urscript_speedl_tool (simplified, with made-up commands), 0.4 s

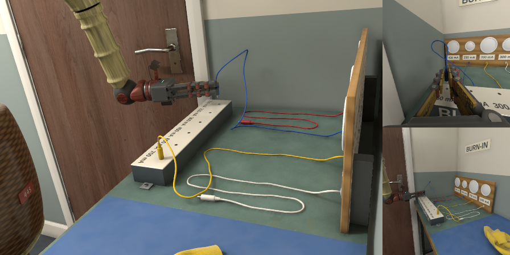R 24 311 1033, 97 -1 -23, -23 0 -97, 10. Base. Camera 411, -5 39 92, 99 12 0

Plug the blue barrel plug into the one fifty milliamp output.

speedl(in_tool([-0.009, 0.000, 0.000, 0.00, 0.00, 0.00]), a=5)
rq_move(255)
set_base([0.000, 0.000, 0.000])
